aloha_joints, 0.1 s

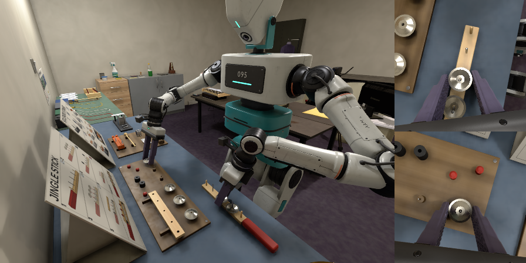R joints 46 49 -57 111 -129 85 43, 489 -228 808, 30 4 -95, 15 -99 0, 43. L joints 35 55 -54 127 -117 78 -9, 362 155 803, 12 -31 -94, -94 -35 0, 44. Torso joints 346. Base. Camera 716 539 1283, -50 -76 -40, -83 56 -1
[0.615, 0.963, -0.945, 2.218, -2.041, 1.354, -0.156, 0.34, 0.799, 0.847, -0.987, 1.930, -2.247, 1.475, 0.752, 0.34, 0.346, 0.000, 0.000, 0.000]

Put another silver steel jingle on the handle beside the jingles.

[0.615, 0.963, -0.945, 2.218, -2.041, 1.354, -0.156, 0.44, 0.807, 0.848, -0.982, 1.936, -2.239, 1.487, 0.754, 0.27, 0.346, 0.000, 0.000, 0.000]
